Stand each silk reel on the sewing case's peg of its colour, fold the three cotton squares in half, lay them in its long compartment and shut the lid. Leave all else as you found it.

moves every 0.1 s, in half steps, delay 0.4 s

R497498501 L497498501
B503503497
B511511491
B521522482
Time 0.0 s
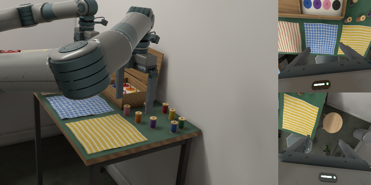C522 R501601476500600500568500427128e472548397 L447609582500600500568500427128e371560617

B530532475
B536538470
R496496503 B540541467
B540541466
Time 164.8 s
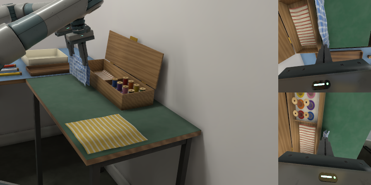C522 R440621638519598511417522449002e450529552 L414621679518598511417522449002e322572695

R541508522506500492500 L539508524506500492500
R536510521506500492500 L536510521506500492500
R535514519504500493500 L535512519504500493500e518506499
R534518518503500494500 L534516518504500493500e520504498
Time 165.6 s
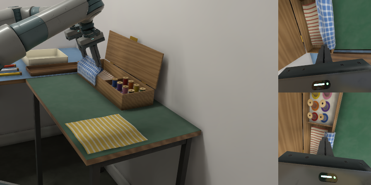C522 R455625648529594517420533450002e451535556 L430625689529594517420533450002e328574694

R528522515 L527522513
R524522513503500497500 L524520513503500497500
R522522512 L521522510
R521522510 L521522510
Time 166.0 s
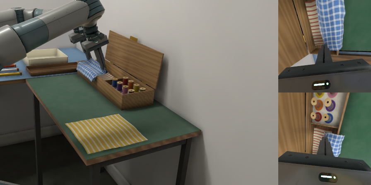C522 R461629651531593519421536451002e451539558 L436630693531593519421536451002e331576694

R520522509 L521522510
R520522509 L521522510
R520522509 L520522509
R518524510 L520522509
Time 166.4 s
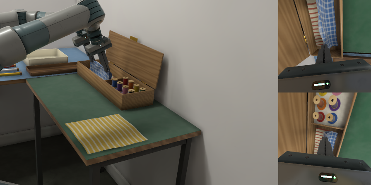C522 R466634654532593520421537451002e451544560 L440634695532593520421537452002e335579693

R518522510 L517522509
R517520509 L515518510
R514516506 L514516509
R514512506 L514512506
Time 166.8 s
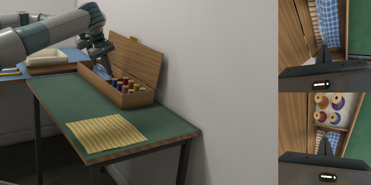C522 R469638656532593520421537451002e451549561 L444639697532593519421537452002e338581692

R513512505 L513512505
R514512506 L514512506
R514512506 L514512506
R514512506 L514510506
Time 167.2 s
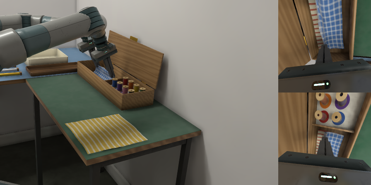C522 R472642658532593520421537451002e451553563 L447642699532593520421537452002e340583692

R513512505 L514510506
R513510505 L514508506
R511506503 L511508506
R508504503 L508504503
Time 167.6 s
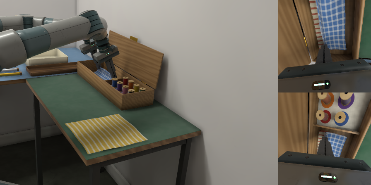C522 R475645660532593520421537451002e451556564 L449645701532593520421537451002e343584691

R504502502 L504502502
hold
hold
hold
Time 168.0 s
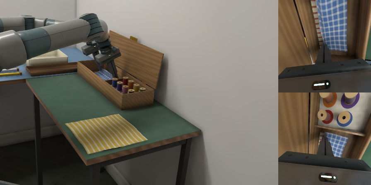C522 R477647661532593520421537451002e450559565 L452647702532593520421537452002e345585690

R499498496500500500514 L500496497500500500514
hold
hold
hold
R500496497
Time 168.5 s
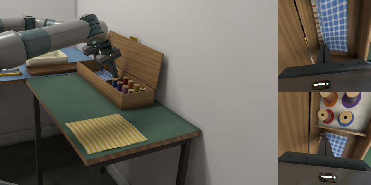C522 R477647661532593520421538452003e450560566 L452647702532593520421538452002e345585690

R501492499 L500492497
R503488500 L501488499
R503484500 L503484500
R503484500 L504484502
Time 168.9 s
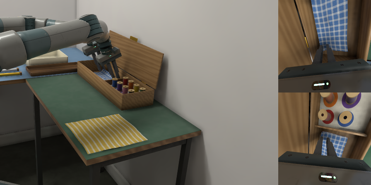C522 R477647661532593520421537451016e450560566 L452647702532593520421537451016e345585690

R503482500 L503482500
R501482499 L501480499
R499480496 L500478497
R494476494 L496476496
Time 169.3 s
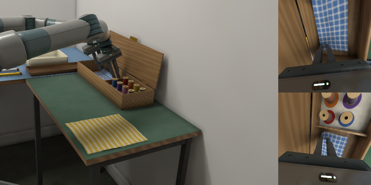C522 R478645662532593520421537451016e450559566 L452645703532593520421538451016e346584690

R493472493 L494472494
R492466491500500500503e494480503 L490468493500500500503
R490466490 L489466491
R488466487 L486464488500500500504e494482503
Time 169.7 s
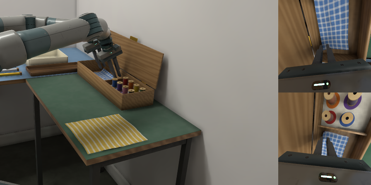C522 R478642662532593520421537451016e450557566 L453642703532593520421538451016e346583690

R485466484 L483464485e497480503
R479466481499500501504 L479466481500500503507
R475464477497500503500 L475466477498500504500
R474466475 L475466477
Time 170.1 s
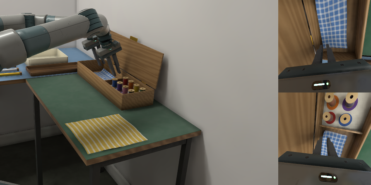C522 R477637661532593520421537451019e449552564 L451637702532593519421538451016e344580691

R475468477 L476468478
R478472480500500503500 L478472480499500501500
R482476484 L482476484
R486482486499500501503 L486482486499500501503
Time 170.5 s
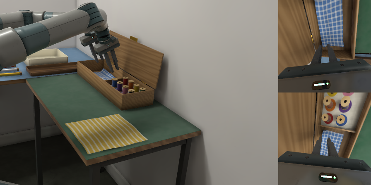C522 R473631658531593519421536451023e450546562 L448631699531593519421536451023e342577692

R489488488499500501500 L492486488
R493492493499500501500 L495490491499500501500
hold
hold
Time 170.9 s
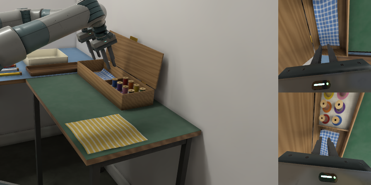C522 R470626655530594519420535451024e451542559 L444627696530593519420535451023e340575692

hold
hold
hold
R500496489 L499498490
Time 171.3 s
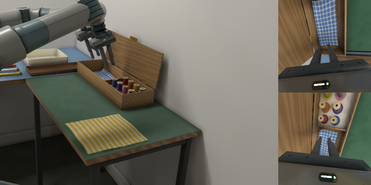C522 R468625654529594518420534451026e451541559 L443625695530594518420535451026e339575692

R500496480 L499498482
R502496468499500501500 L501496469500500503500
R502496456498500504503 L504496458498500504503
R504498444 L504496444498500504500
R506498431498500504500 L503496431498500504500
R503496417497500506500 L503494417497500506500
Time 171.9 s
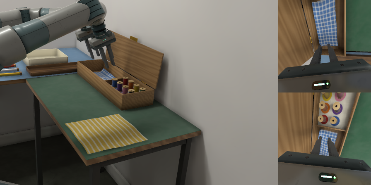C522 R469625652529594518420534451026e452540557 L443626693530594518420534451026e340575692

R505494404496500507500 L505494404496500507500e543492487
R507496394496500507500 L508496396496500507500e553488483
R507498388494500508503e539476419 L508496390496500507503
R505496387494500508500 L507496388496500507500
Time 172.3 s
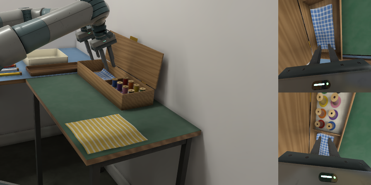C522 R469625642527595517419532450029e459536547 L444625683527595517419532450029e345574691

R504494388494500508500 L505496387496500507500
R505496387496500507500 L505496387496500507500
R508496387496500507503 L505496387496500507503
R508496387494500508500 L507496388496500507500
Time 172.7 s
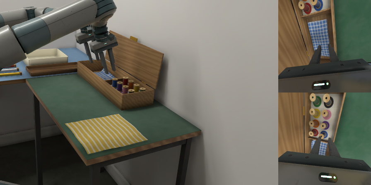C522 R471625624523596515418528449032e466530532 L445625665523596514418527449032e354572688

R508496387494500508500e522494410 L508496387496500507500
R508500387494500508500 L510498388496500507500
R510502388494500506503 L511502390496500507503
R512506389494500506500 L512506389496500507500
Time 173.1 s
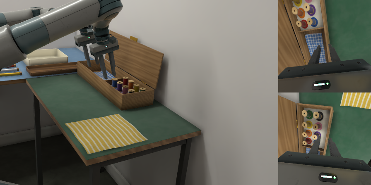C522 R472624604519597513417523449035e472527514 L447624645519597512417523449035e366571682

R514510390494502506500 L515510389494500506500
R518514391496502507500e512516405 L518512391494500506500e572504442
R518514391496500507500e508516404 L517514393496500507500
R518516391496500507500e504520405 L517516393497500506500
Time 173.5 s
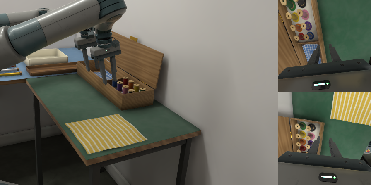C522 R474624583515598510417518448038e475527496 L449625625515598510416518448038e379571674

R517516393494500506503e505536401 L518516391496500504503
R518516394494500506500e505548395 L519516393496500504500
R518514394494500506500e504564391 L519516393494502506500
R519516393496500507500 L519516393494502506500
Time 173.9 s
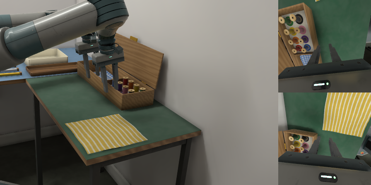C522 R478627564511599507416513448038e476530477 L452627605511599507416513448038e392571663

R518516391496500507503 L518516394496500504503
R518514394496500504500 L517514396497500506500
R515514397496500504500e478556405 L515514397497500506500
R516514404496500504500e476556415 L515514403496500504500
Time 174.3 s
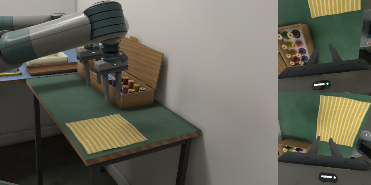C522 R481630544507600505415509448041e476539457 L456630586507600505415509448041e403574649

R515514411496500504500 L515514411496500504500
R513512424496500504500 L513512424
R509512437497500503503 L509512437497500503503
R507516449497500503500 L507516449
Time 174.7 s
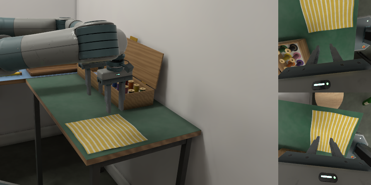C522 R485633525504600503415505447044e472549439 L459633566503600503415504448044e412575634

R507524458 L505524459
R505532468 L504532469497500500500
R501538477 L503538477
R499542487497500500500e504530499 L502544487
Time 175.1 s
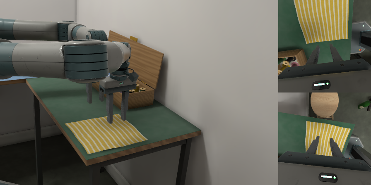C522 R487636512501600502415502447047e467555428 L462636553501600501415501447047e417578623

R499544496 L500546494
R499546499 L497546497
R499544501 L497544500
R497536500 L497536500
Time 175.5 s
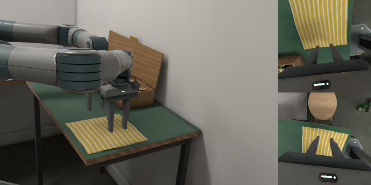C522 R488643506500600501415501447047e466559425 L463643547500600500415500447047e418582619

R497526500 L497526500
R497516500 L499516501
R497510500 L499510501
R497508500 L497508503
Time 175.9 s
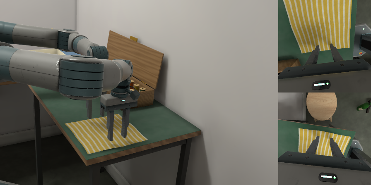C522 R489651506500600500415500447047e468563426 L463651547500600500415500447047e417587619

R499506501 L496506501e503500494
Le503498494
R499500501500500500497 L497500500
R499500501500500500496 L499500499500500500497
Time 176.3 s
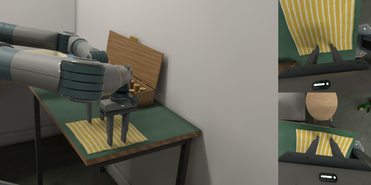C522 R489655505500600500415500447047e468564427 L463655547500600500415500447047e417589619

hold
R497500500500502500503
hold
hold
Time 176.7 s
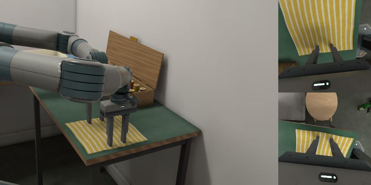C522 R489655506500600500415500447043e468564427 L463655547500600500415500447045e417588619

hold
R497502500 L499502501500500500503
R497502500500500500494 L499502501500500500496
hold
